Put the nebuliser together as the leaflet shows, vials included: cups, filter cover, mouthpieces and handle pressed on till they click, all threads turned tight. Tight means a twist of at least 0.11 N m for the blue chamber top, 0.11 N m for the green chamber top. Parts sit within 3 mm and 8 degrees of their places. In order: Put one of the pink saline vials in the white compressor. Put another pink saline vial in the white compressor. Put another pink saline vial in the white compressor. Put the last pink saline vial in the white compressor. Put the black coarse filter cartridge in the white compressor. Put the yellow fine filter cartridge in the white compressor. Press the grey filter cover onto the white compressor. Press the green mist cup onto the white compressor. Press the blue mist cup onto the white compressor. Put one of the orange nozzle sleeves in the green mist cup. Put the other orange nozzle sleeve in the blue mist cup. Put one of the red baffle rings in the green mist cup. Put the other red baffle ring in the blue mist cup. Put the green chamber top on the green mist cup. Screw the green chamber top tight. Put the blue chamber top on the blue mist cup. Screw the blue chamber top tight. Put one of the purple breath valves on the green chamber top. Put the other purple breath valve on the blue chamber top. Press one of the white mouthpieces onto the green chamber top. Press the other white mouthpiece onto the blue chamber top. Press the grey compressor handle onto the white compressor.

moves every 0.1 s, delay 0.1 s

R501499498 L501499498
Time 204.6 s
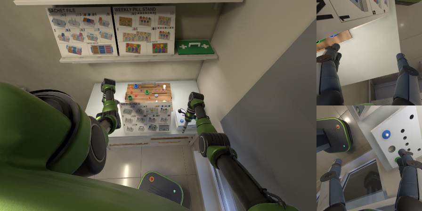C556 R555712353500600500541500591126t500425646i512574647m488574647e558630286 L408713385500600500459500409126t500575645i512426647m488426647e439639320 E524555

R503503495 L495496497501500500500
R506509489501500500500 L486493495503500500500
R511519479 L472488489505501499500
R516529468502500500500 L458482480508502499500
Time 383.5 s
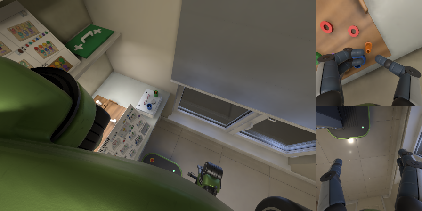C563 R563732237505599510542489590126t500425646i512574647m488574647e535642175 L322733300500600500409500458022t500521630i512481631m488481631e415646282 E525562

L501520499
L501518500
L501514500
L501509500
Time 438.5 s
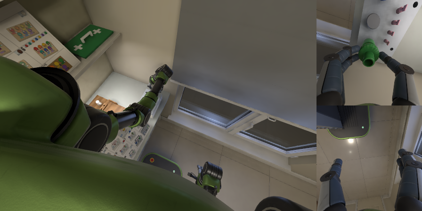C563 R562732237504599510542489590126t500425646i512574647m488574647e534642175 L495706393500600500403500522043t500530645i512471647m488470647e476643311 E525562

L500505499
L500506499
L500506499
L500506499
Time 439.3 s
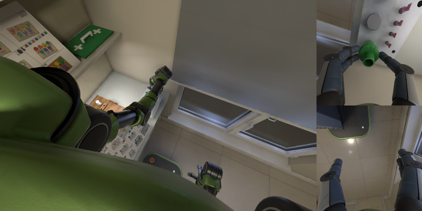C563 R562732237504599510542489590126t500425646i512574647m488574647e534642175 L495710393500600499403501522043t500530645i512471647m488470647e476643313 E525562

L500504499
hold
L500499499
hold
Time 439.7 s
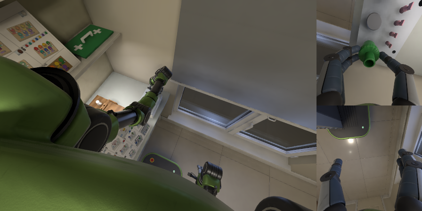C563 R563732237504599510542489590126t500425646i512574647m488574647e534642175 L495710394501600499403501522042t500531645i512472646m488471646e476643313 E525562

hold
hold
L499499499
hold
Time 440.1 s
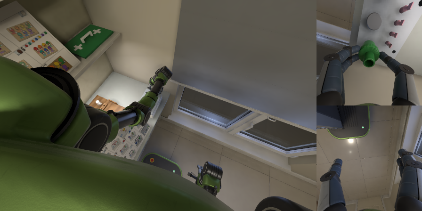C563 R562732237504599510542489590126t500425646i512574647m488574647e534642175 L495710393501600499403501522042t500531645i512472646m488471647e476643313 E525562

Lt500490498i500508498m500508498
L500499499501500500500t500485496i500512497m500512497
L501499499502508501500
L501499499502527500500
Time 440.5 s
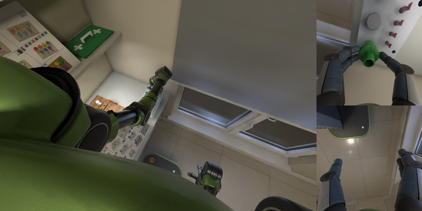C563 R562732237504599510542489590126t500425646i512574647m488574647e534642175 L495710394500600499403500524041t500530645i512472646m488471646e476643312 E525562

L500499498501545500500t500487497
L499499498500558500500
L499499498501563500500
L499499499501565500500
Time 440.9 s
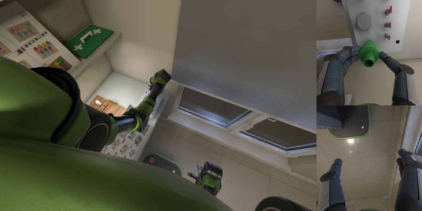C563 R563732237504599510542489590126t500425646i512574647m488574647e534642175 L496710393500600499430501572041t500530645i512472646m488471646e472648303 E525562

L500499499501566500500
L500499500501566499500
L500499500502559499500t500492499i500506499m500506499
L500499500502540499500t500498500i500501500m500501500
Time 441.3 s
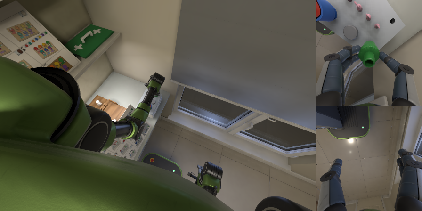C563 R563732237504599510542489590126t500425646i512574647m488574647e534642175 L496710393500600498495502600041t500531645i512473646m488471646e466652296 E525562

L500499499502521499500t500501500i500499500m500499500
Lt500502500i500497500m500497500
L500499499500494499500t500503500i500497500m500497500
L500499499500472500500
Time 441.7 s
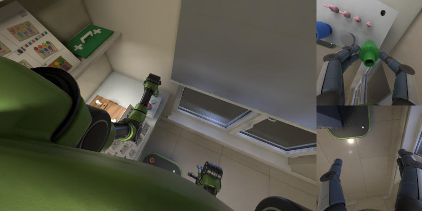C563 R563732237504599510542489590126t500425646i512574647m488574647e534642175 L496710393500600500511500599047t500533646i512470647m488469647e465652295 E525562

L500499499500451500500
L500499499500436500500i500498500m500499500
L500499500501429501500
L500498501501427501500t500499500
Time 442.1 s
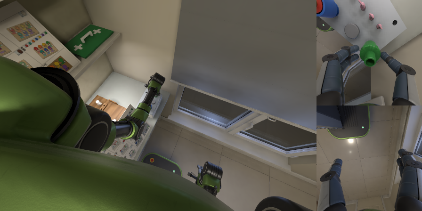C563 R563732237504599510542489590126t500425646i512574647m488574647e534642175 L496710393501600499453502588050t500535646i512468647m488468647e469650299 E525562

L500498501501426501500
L499498501501425501500
L499498500500425502500i500499500m500499500
L499498500499425502500
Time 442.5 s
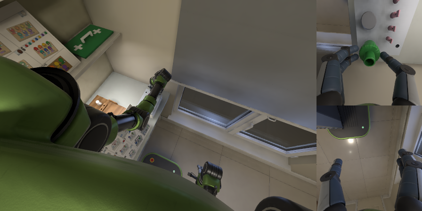C563 R562732237504599510542489590126t500425646i512574647m488574647e534642175 L496710393501600501403501525050t500534646i512467646m488467647e476644311 E525562

L499498499499432501500t500495500i500505500m500505500
L499498499499453501500i500505500m500505500
L498498498499481501500t500499500i500505500m500505500
L499498498499518500500t500497499i500501500m500501500
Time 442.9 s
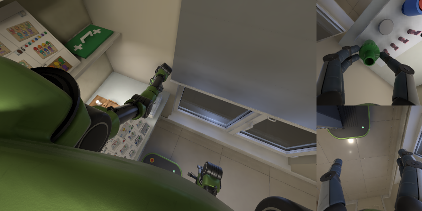C563 R562732237504599510542489590126t500425646i512574647m488574647e534642174 L496710393500600501405500468044t500532646i512471647m488471647e479637321 E525562

L500499498499546500500t500491498i500505499m500504499
L500499498500564500500t500485496i500509498m500508498
L500499498500571500500t500485495i500510497m500509497
L500498498501574501500t500484495i500512497m500511497
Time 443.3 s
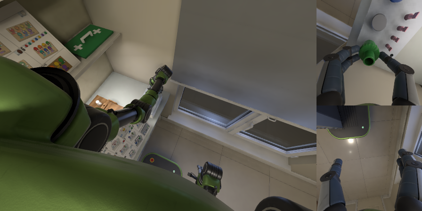C563 R562732237504599510542489590126t500425646i512574647m488574647e534642174 L496710393501600500403501524042t500530645i512471646m488472646e476643312 E525562

L500498498501575501500t500484496
L499498498501576501500
L499498498501575500500
L499497498502574500500
